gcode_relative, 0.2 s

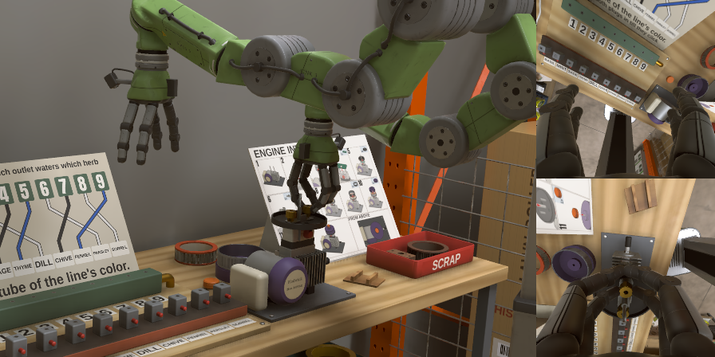R 430 -272 193, 1 0 -100, -97 23 -1, 0, tips 18 -8 143, 18 5 142, -18 15 146, -18 -15 146. L 628 51 329, 0 0 -100, 14 -99 0, 126, tips 18 74 147, 18 -74 147, -18 -74 147, -18 74 147. Base. Camera -260 1416 635, 42 -88 -21, -90 -44 5

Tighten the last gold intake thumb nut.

T1 G91 G1 X-6.3 Y2.9 Z-0.4 A-0.2 B-0.2 C-25.5 S0.0
T1 M100 (thumb) 0.0 -2.5 1.0
T1 M100 (index) 0.0 3.8 2.7
T1 M100 (middle) 0.0 3.7 1.3
T1 M100 (ring) 0.0 -3.4 2.4
